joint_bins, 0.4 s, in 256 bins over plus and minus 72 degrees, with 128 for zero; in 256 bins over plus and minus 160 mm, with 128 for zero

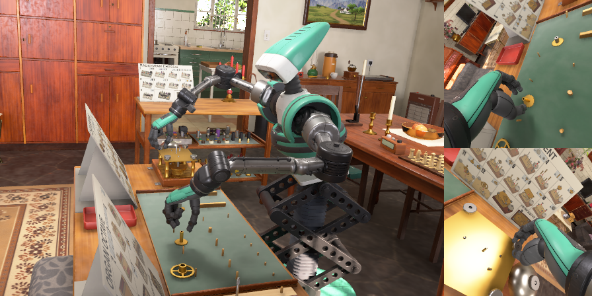R joints 126 43 -111 108 70 -55 57, 587 -89 112, 0 0 -100, 96 28 0, 14, tips 11 32 124, 24 59 124, 4 64 125, -10 43 56, -22 42 51. L joints 32 82 -14 81 109 -64 -48, 528 504 64, 0 0 -100, -81 58 0, 30, tips 15 -24 124, 24 -69 125, 6 -69 125, -10 -40 66, -22 -39 60. Torso joints 133. Base. Camera 603 1579 595, -15 -95 -27, -99 13 8

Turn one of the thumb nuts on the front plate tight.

126 131 129 126 136 135 107 52 122 110 134 130 136 130 127 138 132 128 128 128 128 128 128 128 128 128 128 128 128 128 80 128 128 128 128 128 128 128 128 128 128 128 128 128 128 128 128 128 128 128
